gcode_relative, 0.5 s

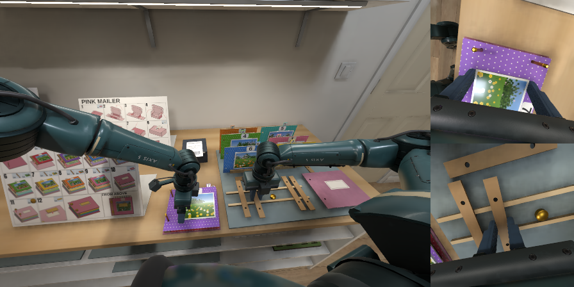R 350 -279 28, 0 -1 -100, -25 -97 1, 19. L 406 -14 32, 6 17 -98, 96 -27 1, 94. Base. Camera 111 -29 512, 75 -27 -61, -34 -94 0

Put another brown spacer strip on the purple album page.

T1 G91 G1 X0.0 Y0.0 Z0.0 A0.0 B0.0 C0.0 S0.0
T2 G91 G1 X0.3 Y0.0 Z-7.7 A0.0 B0.0 C0.0 S84.0
